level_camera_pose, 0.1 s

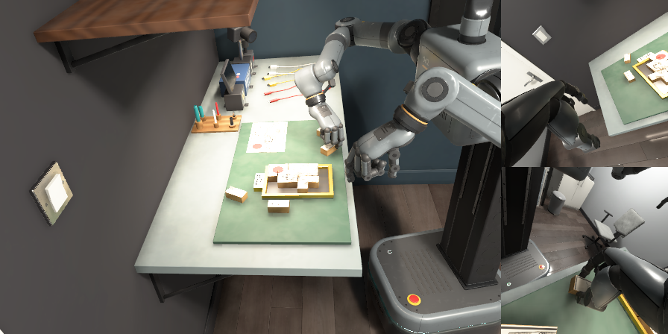R 173 788 1139, 1 100 0, 43 0 -90, 11, tips 15 27 123, 25 65 124, 6 44 72, -13 40 64. L 191 577 700, 1 100 0, 99 -1 12, 46, tips 17 -4 124, 27 -89 125, 6 -43 75, -13 -40 66. Camera 827, -7 60 80, 99 12 0
R543697535501600500543500410011t500500500i500500500m500500500r500500500 L548644425501600500599499512046t500500500i500500500m500500500r500500500

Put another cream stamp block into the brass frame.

R543695535501600500543500410000t505519495i499481494m500500498r500500498 Li499500500m500499499r500499499
